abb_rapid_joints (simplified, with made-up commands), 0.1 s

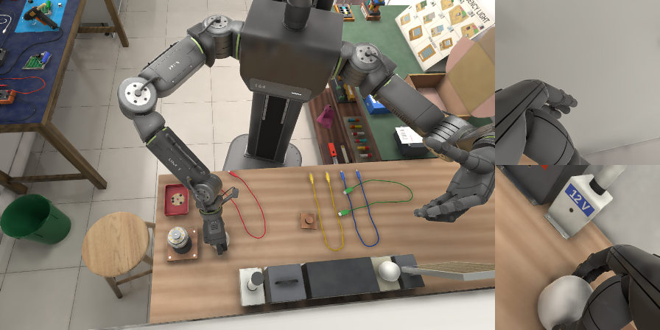R joints 89 32 -117 94 50 -38 63, 571 -80 27, 0 0 -100, 91 42 0, 51, tips 13 7 104, 20 71 105, 6 71 105, -8 34 51, -18 33 46. L joints 74 56 -22 95 101 -63 98, 540 237 563, 15 -98 10, -94 -11 33, 81, tips 13 10 103, 18 -89 104, 3 -89 105, -11 -90 102, -24 -88 86. Torso joints 657. Base. Camera 767 1 898, -48 -6 -88, -22 97 6
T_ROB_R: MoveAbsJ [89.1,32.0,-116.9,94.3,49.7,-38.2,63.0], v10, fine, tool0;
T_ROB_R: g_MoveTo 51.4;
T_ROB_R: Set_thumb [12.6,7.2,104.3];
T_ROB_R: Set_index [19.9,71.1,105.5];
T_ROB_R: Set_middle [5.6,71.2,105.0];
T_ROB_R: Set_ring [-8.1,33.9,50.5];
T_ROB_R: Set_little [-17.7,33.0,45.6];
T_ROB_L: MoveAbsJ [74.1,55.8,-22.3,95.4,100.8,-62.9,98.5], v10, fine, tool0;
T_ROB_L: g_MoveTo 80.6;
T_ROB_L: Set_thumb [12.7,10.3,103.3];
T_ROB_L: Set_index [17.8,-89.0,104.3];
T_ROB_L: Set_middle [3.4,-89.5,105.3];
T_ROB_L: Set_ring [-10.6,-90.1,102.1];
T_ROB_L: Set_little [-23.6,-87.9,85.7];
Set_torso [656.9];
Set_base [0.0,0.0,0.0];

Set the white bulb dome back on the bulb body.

T_ROB_R: MoveAbsJ [92.3,32.4,-118.3,95.3,53.5,-37.1,60.3], v150, fine, tool0;
T_ROB_R: g_MoveTo 36.9;
T_ROB_R: Set_thumb [12.9,17.0,103.7];
T_ROB_R: Set_index [19.0,66.6,105.1];
T_ROB_R: Set_middle [5.6,65.3,104.2];
T_ROB_R: Set_ring [-8.2,34.0,49.4];
T_ROB_R: Set_little [-17.5,33.5,44.5];
T_ROB_L: MoveAbsJ [74.5,55.7,-22.4,95.2,100.8,-63.2,98.5], v20, fine, tool0;
Set_torso [654.8];
Set_base [0.0,-0.1,0.0];
